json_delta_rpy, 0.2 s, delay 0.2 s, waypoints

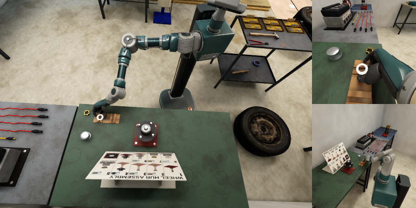R 301 -770 23, 52 -27 -81, -47 -88 -1, 31, tips 15 15 124, 15 78 125, 7 44 74, -10 40 66, -21 39 59. Base. Camera 738 -553 964, -43 16 -89, 22 97 7

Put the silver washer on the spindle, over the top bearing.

{"arm": {"position": {"x": 0.6, "y": -0.1, "z": -2.2}, "rotation": {"roll": -0.5, "pitch": 0.2, "yaw": 0.0}, "grip": 0.27, "thumb": {"thumb_x": 0.2, "thumb_y": 4.8, "thumb_z": 0.0}, "index": {"index_x": 0.2, "index_y": -4.2, "index_z": 0.2}, "middle": {"middle_x": 0.0, "middle_y": 0.0, "middle_z": -0.1}, "ring": {"ring_x": 0.0, "ring_y": 0.0, "ring_z": -0.3}, "little": {"little_x": -0.4, "little_y": 0.4, "little_z": -0.6}}}
